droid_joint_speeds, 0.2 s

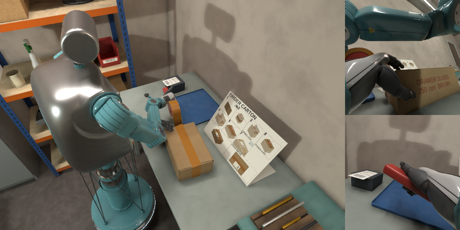R joints 35 0 -69 71 141 51 -65, 535 98 881, 48 46 -75, 87 -28 40, 0, tips 65 97 77, 22 40 75, 5 42 70. L joints 23 14 -75 67 22 40 34, 337 -119 862, 11 -93 -35, -58 23 -78, 75, tips 15 -2 124, 22 -91 125, 4 -92 125. Torso joints 384. Base. Camera -110 -788 1795, 43 58 -70, 79 -61 -2

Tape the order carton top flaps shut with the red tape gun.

[-0.06, 0.29, -0.05, 0.40, -0.28, -0.10, 0.61, 1.00, 0.000, 0.000, 0.000, 0.000, 0.000, 0.000, 0.000, 0.000, 0.000, 0.00, 0.00, 0.00, 0.01, 0.00, -0.01, 0.00, 0.37, 0.000, 0.000, 0.000, 0.000, 0.000, 0.000, 0.000, 0.006, -0.003, -0.001, 0.000, 0.000, 0.00]
